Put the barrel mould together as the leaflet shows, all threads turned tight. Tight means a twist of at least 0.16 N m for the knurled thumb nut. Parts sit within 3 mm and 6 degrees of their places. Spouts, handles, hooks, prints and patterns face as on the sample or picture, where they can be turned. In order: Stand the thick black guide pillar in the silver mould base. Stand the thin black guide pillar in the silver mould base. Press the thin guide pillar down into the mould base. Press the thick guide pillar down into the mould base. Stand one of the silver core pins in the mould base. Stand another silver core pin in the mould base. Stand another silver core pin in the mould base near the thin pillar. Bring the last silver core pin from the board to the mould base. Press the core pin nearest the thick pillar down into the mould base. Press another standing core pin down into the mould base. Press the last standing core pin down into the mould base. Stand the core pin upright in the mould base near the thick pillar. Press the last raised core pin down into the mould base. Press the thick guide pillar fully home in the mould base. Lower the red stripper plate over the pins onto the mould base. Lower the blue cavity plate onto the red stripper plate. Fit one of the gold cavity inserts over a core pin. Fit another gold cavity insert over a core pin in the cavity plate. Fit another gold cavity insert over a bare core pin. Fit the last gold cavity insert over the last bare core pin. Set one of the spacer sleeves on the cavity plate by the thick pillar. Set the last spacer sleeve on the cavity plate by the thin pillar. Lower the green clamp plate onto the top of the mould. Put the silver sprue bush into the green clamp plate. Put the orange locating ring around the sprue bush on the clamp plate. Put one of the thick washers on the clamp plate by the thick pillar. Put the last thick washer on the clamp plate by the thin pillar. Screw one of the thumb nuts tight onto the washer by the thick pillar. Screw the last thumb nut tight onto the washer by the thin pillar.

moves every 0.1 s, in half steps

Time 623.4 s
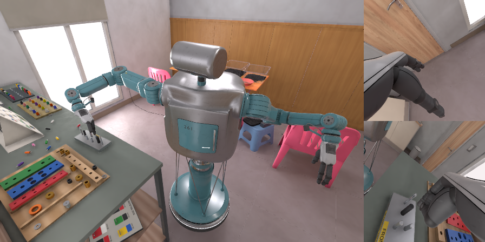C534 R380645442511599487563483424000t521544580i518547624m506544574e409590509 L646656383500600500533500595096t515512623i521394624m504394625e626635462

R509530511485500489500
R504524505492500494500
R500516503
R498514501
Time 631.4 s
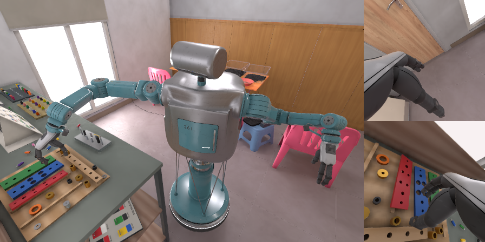C534 R358642393509600504409509459064t515508624i524587626m506586626e391596474 L646656383500600500533500595096t515512623i521394624m504394625e626635462

R490506472502538499500
R488508471503536497500
R487506472500536497500e497524440
R488506471500538497500e500518440
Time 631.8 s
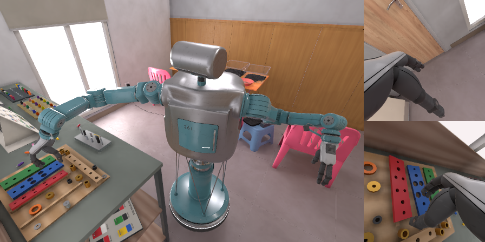C534 R355644387512599502402512485064t515508624i524587626m506586626e390603461 L646656383500600500533500595096t515512623i521394624m504394625e626635462

R488506471500538497500
R488510471500536497500
R487508472502536499500
R486508470500538500500
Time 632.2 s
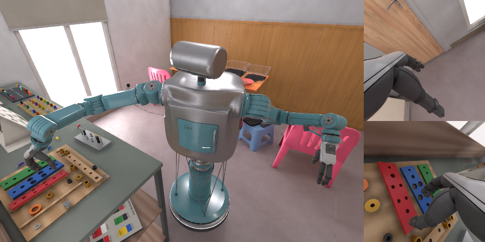C534 R353645382514599499401514510064t515508624i524587626m506586626e391607448 L646656383500600500533500595096t515512623i521394624m504394625e626635462

R486510467499538498500
R486510467499536498500
R487510466499536498500
R487514466499536498500
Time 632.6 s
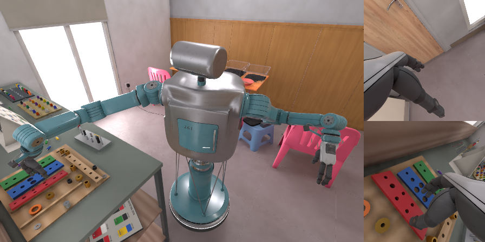C534 R350647375515599494408516536064t515508624i524587626m506586626e395608433 L646656383500600500533500595096t515512623i521394624m504394625e626635462

R490520472499532498500
R491524479499526498500
R494516489500516500500
hold
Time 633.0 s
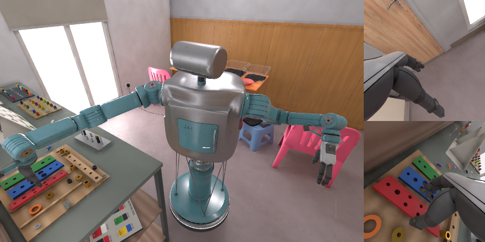C534 R348651369515598490419518555064t515508624i524587626m506586626e400607422 L646656383500600500533500595096t515512623i521394624m504394625e626635462

hold
hold
R500514500
R502526499
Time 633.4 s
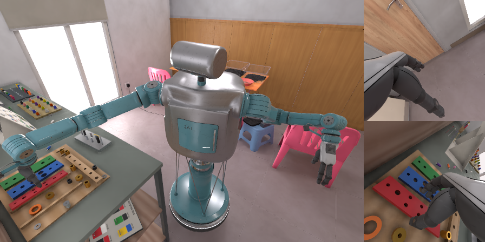C534 R348652369514599490419517556064t515508624i524587626m506586626e400607422 L646656383500600500533500595096t515512623i521394624m504394625e626635462

R502532499
R500530500
R500524500
R500518500
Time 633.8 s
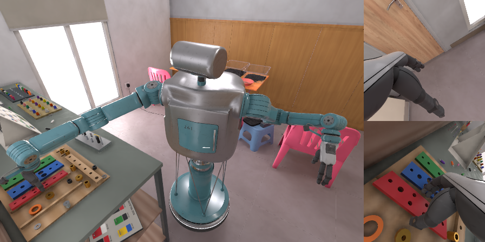C534 R348658369514599490419517556064t515508624i524587626m506586626e400610422 L646656383500600500533500595096t515512623i521394624m504394625e626635462

R498512501
R497506503
R497504503
R497504503
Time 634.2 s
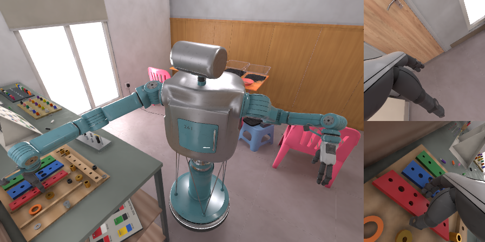C534 R348660369514599490419517556063t515508624i524587626m506585625e401611422 L646656383500600500533500595096t515512623i521394624m504394625e626635462

R498506501m500502500
R500508500
R502508499
R503508497m500503500
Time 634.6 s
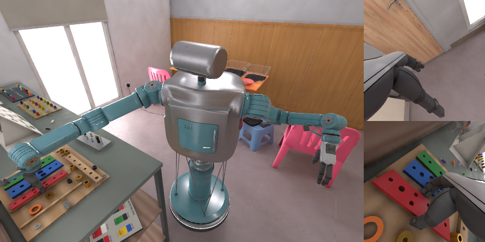C534 R348661369514599490419517556063t515508624i524587626m506585625e401611422 L646656383500600500533500595096t515512623i521394624m504394625e626635462

hold
hold
hold
R502506499500498500500t500506500i500496500m500496500
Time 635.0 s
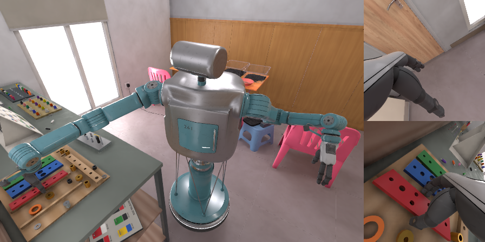C534 R348661369513599491419516556065t515508624i524587626m506588625e401611422 L646656383500600500533500595096t515512623i521394624m504394625e626635462

R504506499501498502500m500495500
R503506500501500502500t500506500i500496500
R502504499t500505500i500501500m500495500
Rt500503500i500499500m500499500
Rt501512499i500494499m500495499
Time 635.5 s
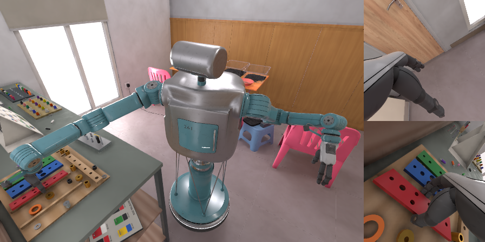C534 R348661369512599492418514556056t515513624i524584626m506584625e401612422 L646656383500600500533500595096t515512623i521394624m504394625e626635462

R502502499500500500500t501520497i499489499m500490498
R503496497506500508500t502523496i499488499m500488498
R505488496511500517500t502524496i499487499m500487498
R506484495514500520500i499487499
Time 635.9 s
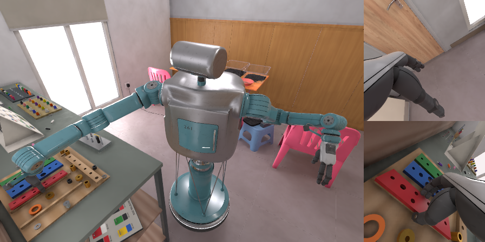C534 R349660369504600497418505556048t515518624i523580625m507582625e401612421 L646656383500600500532500595096t515512623i521394624m504394625e626635462

R506484498515500521500t501522495i499489499m499486497
R503482497515500524500t502522495i499488499m499485497
R503482497514500523500
R503486497509500514500
